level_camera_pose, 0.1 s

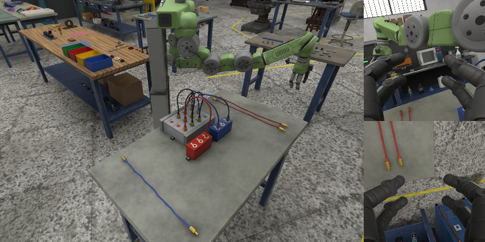R 659 565 1094, 20 97 15, 70 -25 67, 54, tips 18 -35 146, 18 35 147, -18 35 147, -18 -35 147. L 251 525 1262, 47 -29 -83, -81 24 -54, 55, tips 18 35 146, 18 -36 146, -18 -36 146, -18 35 146. Base. Camera 852, 0 60 80, 100 1 0
R665641523520597515570475567054t500500500i500500500m500500500r500500500 L563631566547471417419524446055t500500500i500500500m500500500r500500500 B500500500

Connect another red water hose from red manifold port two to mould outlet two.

R663649522517598512569479569054i500500499 L571639563562477425427520434055
